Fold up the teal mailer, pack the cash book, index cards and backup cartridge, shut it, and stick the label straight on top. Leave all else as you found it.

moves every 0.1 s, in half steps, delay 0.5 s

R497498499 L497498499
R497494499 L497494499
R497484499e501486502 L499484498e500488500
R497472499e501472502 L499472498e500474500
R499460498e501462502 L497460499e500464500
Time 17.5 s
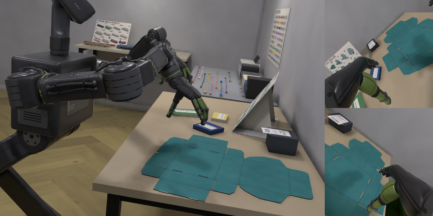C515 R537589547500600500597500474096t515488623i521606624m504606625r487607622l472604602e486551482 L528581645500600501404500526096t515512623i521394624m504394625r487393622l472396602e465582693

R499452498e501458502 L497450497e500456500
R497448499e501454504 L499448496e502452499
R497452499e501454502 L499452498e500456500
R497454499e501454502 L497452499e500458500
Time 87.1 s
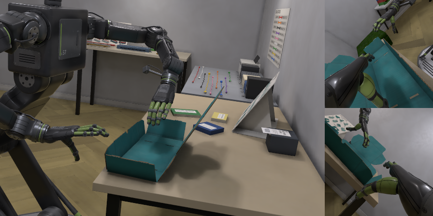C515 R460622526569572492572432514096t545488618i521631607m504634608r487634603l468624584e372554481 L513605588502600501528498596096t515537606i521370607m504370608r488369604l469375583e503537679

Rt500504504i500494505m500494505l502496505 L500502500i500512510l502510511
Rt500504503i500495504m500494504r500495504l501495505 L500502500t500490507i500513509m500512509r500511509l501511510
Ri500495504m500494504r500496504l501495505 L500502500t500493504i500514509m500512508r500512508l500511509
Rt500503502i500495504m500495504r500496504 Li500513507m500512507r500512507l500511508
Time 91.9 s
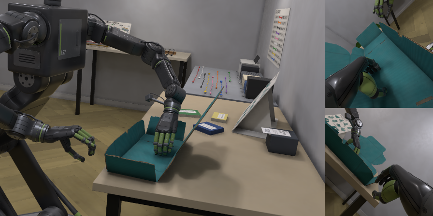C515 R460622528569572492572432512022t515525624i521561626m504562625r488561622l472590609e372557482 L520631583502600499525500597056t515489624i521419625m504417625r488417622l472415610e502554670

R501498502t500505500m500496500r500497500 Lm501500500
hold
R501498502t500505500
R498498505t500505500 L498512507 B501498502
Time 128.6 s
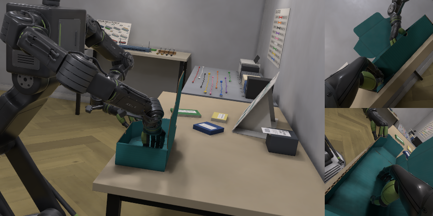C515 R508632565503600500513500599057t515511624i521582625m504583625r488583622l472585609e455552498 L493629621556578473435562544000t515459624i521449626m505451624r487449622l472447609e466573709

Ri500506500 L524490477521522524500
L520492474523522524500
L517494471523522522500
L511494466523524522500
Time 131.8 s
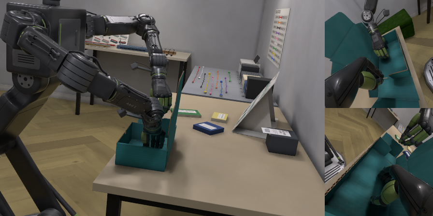C515 R508632565502600500513500599059t515510625i521586625m504581625r488583622l472585609e455552498 L512606616499600497474503596000t515459624i521449626m505451625r487449622l472447609e488526703

Rt500504500m500499500 L592542495482498502500
Rt500496501m500501500 L564556465484498502500
R495520491496500501500t500494501i499496500 L531566443487500498500e519586447
Rt500493501i500497500m500502500 L496560440489500498500e500582464
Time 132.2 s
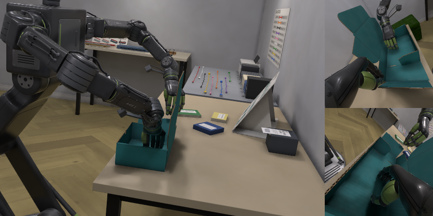C515 R508632565503600500513500599054t515514624i521585625m504581625r488583622l472585609e455552498 L528608631498598483470516594000t515459624i521449626m505451625r487449622l472447609e478534714

Rt500492501i500498500 L468546452490498497500e486554490
Rt500491501 L448522472496498495500e480520516
Rt499491501i499499500 L434504487501500496500
Rm500502501 L430496493505500496500
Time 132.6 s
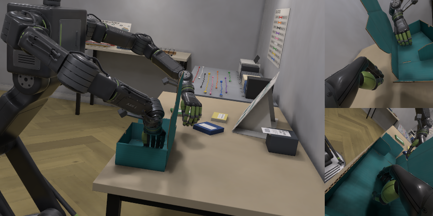C515 R508632565502600500513499599044t515523623i521583625m504580625r488583622l472585609e455552498 L545619627496595469469528591000t515459624i521449626m505451625r487449622l472447609e485548704

Rt499491501 L428496489509500495500
L428492477520504495500t501490496i499507497m500502499
L433492466527508497500t503476489i498514493m500506497
L454492465522508496500t506464479i497521489m500510495
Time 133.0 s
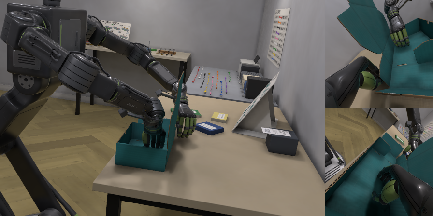C515 R509632566502600500513500599045t516522624i522583625m504581625r488583622l472585609e455552498 L538627619498593464469533589000t515459624i521449626m505451625r487449622l472447609e483560701

Rt499490501 L472494468518506498500e549436451
L476496468518504498500t507468481e540450452
L478498463522504496500m503507495e531478455
L485500446527504493500t506475486i497519491m502506496e529508450
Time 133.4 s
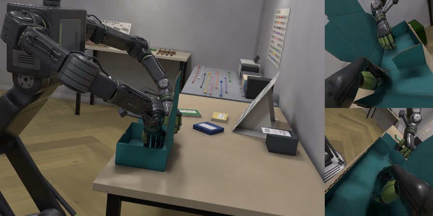C515 R509632566502600500513500599045t516522624i522582625m504581625r488583622l472585609e455552498 L522627616501597475471525593000t514458623i521450625m505451625r487449622l472447609e482553707

L494500430531502487500t504483490i498514493m502504497
L503504425527502480500t502491495i499510496m499503499
L511504435519502476500t500500499i498505499m501500500
L510502463509500484500t498510503i497496502m500499501l500499500
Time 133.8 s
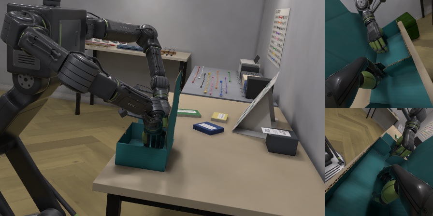C515 R509632565502600500513500599045t516521624i522582625m504581625r488583622l472585609e455552498 L516626610503599489476511596000t514451621i522450625m502453624r487449622l472447609e492538698

Li498497501
Lt499508502
L496496501499502503500i500499500
L484482508498504511500t498508501
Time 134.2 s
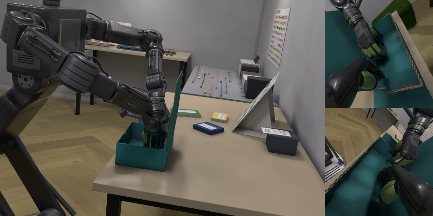C515 R509632565502600500513500599047t516520624i522583625m504581625r488583622l472585609e455552498 L516627597514599509478494597000t515448619i525454624m504451624r487449622l473448609e498542684

L471464514497508520500i501498501
L475444519494512519500
L482432521491516518500t498508502m499498501
L486426520491518516500
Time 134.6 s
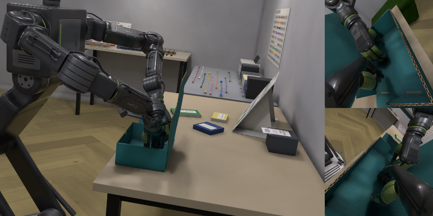C515 R509632565502600500513500599048t516519624i521582625m504580625r488583622l472585609e455552498 L517627594519598511477493597000t514451620i523450625m504451625r487449622l474448609e500545679

L489432517489516512500
L493458509t498503501i499501500e488482526
Lt501486495i498510497m501504498e496490508
L499498498501502502500t504472487i497517492m501508496
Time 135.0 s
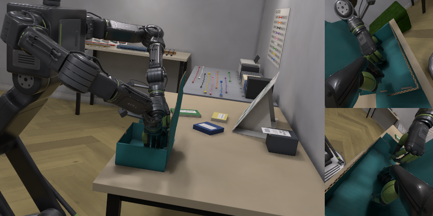C515 R509632565502600500513500599048t516519624i521582625m504580625r488583622l472585609e455552498 L512618598508600506485495599000t515454619i524448626m504453624r487449622l473447609e499537684

Lt505468482i497519490m502510494
Lt504478489i499513494m502508496
Lt505486493i505508497m502506497
L500498513498502501500t504491495i505505499m501505497
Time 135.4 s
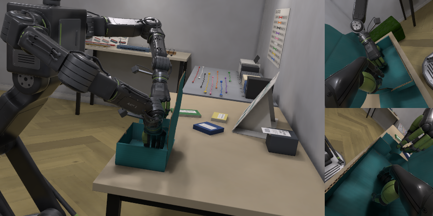C515 R509632565502600500513500599048t516519624i521582625m504580625r488583622l472585609e455552498 L510607600501600500494500600000t513459621i523449626m503450625r487449622l473447609e496528691

L508494552489508500500t503500498i506499501m500499499r500495500l499495501
L517490590481516500500t500515502i502485504m500491500r500492500l499489501
L519492608477518502500t500522503i502480504m500489501r500487500l500490500
L519496608477516502500i500482502m500487500r500489500l500490500
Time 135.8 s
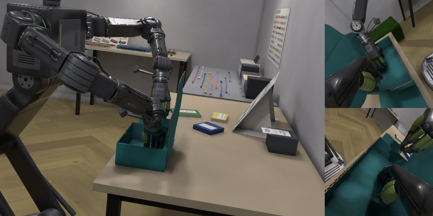C515 R509632565502600500513500599048t516518624i521582625m504580625r488583622l472585609e455552498 L510607600500600500495500600000t509453619i517452624m503448626r487449622l473447609e496528690

L516504605482512502500t501511502i499492499e437522561
L510516594486510503500t501503501i499494498m500496499l500496500e453514540
L504532564490508501500t502500502i498497498e473516520
L501546534494504500500t501499501i498498498
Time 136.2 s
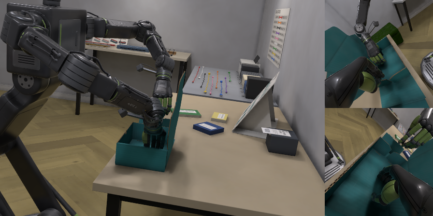C515 R509632565502600500513500599048t516519624i521582625m504580625r488583622l472585609e455552498 L512605613499600490503510599000t512459619i524445627m503444626r487443622l472440610e489533702

R492520490 L498552501t501498501i499500499m501500500
L495548480i499501499
L497526484t501499501
L498506494500500500500m500501500
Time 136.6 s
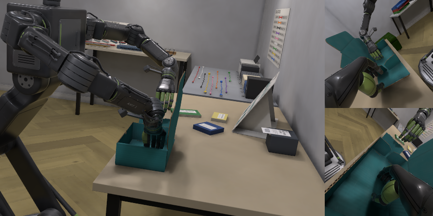C515 R509632565502600500513500599048t515518624i521582625m504580625r488583622l472585609e455552498 L515608634497597476511524596026t513475622i523434627m503434625r487434622l472432610e475539716

L499498498t501499501i500501500
Li500501500
hold
hold
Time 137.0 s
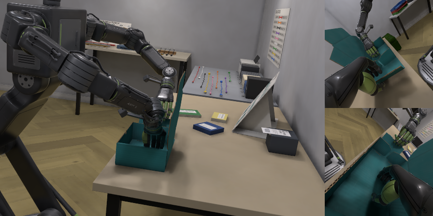C515 R509632565502600500513500599048t515518624i521582625m504580625r488583622l472585609e455552498 L514618635496597474512526596024t514473624i522433626m504434625r487434622l472432609e475544715

L499498496
L497498497
hold
L499498498
hold
Lt500497500i500503500m500503500r500503500l500503500
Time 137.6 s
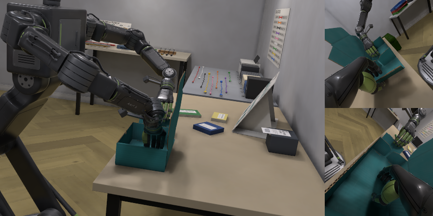C515 R509632565502600500513500599048t515519624i521582625m504580625r488583622l472585609e455552498 L515618635496597474512526596022t515472625i521434626m504435625r487434622l472432609e475545715

Lt500494500i500506500m500505500r500505500l500505500
Lm500505500r500505500l500505500
Lt500494500i500506500m500505500r500505500l500506500
Lt500495500i500506500m500505500r500505500l500506500
Lt500494500i500506500m500505500r500505500l500506500
Lt500494500i500507500m500505500r500505500l500506500
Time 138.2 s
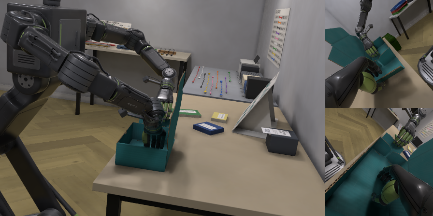C515 R509632565502600500513500599048t516519624i521582625m504580625r488583622l472585609e455552498 L514618634496597474512526596021t515471625i521435626m504435625r487435622l472432609e475545715

Lt500494500m500506500r500505500l500505500
Lt501496499i499503499m500501500r500507500l500506500
Lt501487495i499507497m500502498r500506500
Lt503478491i499510495m500503497r501504499
